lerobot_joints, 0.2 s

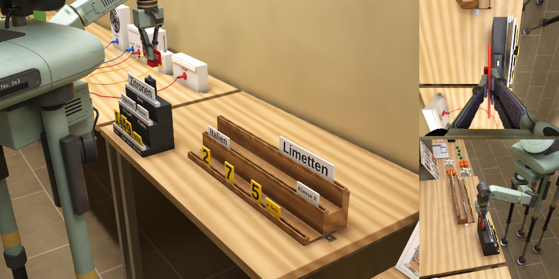R joints -61 116 72 75 68 112 91, 726 167 1078, 1 0 -100, -92 40 0, 3. Torso joints 587. Base. Camera -468 -918 1523, 73 53 -43, 57 -82 -4
{"j1.pos": -61.0, "j2.pos": 116.1, "j3.pos": 71.9, "j4.pos": 74.9, "j5.pos": 68.0, "j6.pos": 112.3, "j7.pos": 91.3, "grip.pos": 2, "t1.pos": 586.7, "forward.pos": 0.0, "left.pos": 0.0, "turn_left.pos": 0.0}

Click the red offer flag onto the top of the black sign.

{"j1.pos": -64.1, "j2.pos": 116.1, "j3.pos": 69.9, "j4.pos": 80.0, "j5.pos": 65.9, "j6.pos": 112.4, "j7.pos": 88.4, "grip.pos": 0, "t1.pos": 586.7, "forward.pos": -0.1, "left.pos": 0.0, "turn_left.pos": 0.0}
